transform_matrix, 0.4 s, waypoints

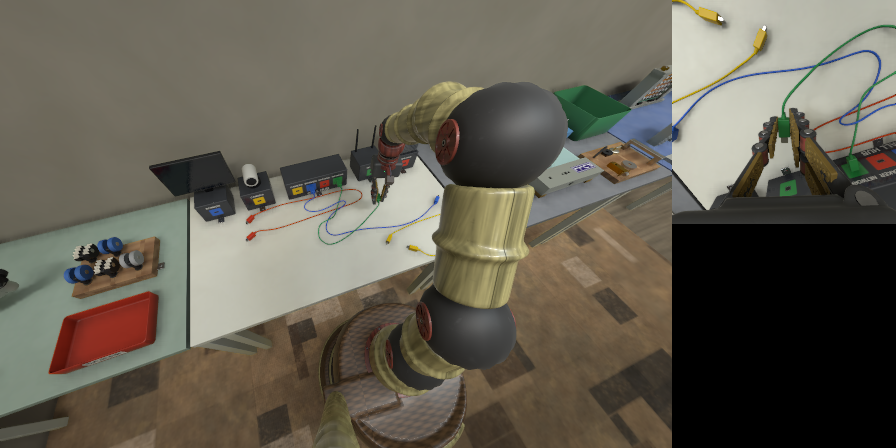R 542 -102 92, -2 1 -100, 20 98 1, 18. Base. Camera 44 175 746, 53 -12 -84, -22 -98 0
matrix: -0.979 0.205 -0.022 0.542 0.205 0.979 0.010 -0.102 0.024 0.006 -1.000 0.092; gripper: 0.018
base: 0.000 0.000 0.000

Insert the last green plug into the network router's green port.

matrix: -0.993 -0.116 -0.007 0.645 -0.116 0.993 0.003 -0.145 0.007 0.004 -1.000 0.065; gripper: 0.008
